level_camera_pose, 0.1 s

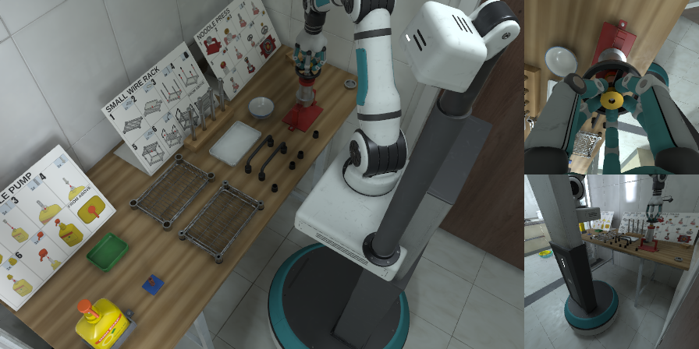R 173 1069 1233, -1 100 0, 39 0 -92, 28, tips 0 -21 147, 20 -7 147, 12 18 147, -13 18 148, -20 -6 147. Base. Camera 2093, 1 82 58, 100 -1 0
R543767558499600500539500408028t500500500i500500500m500500500r500500500l500500500 B500500500

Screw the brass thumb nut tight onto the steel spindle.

R543767558500600500550500413029t500499500i501500500m502501500r499501500l499500500
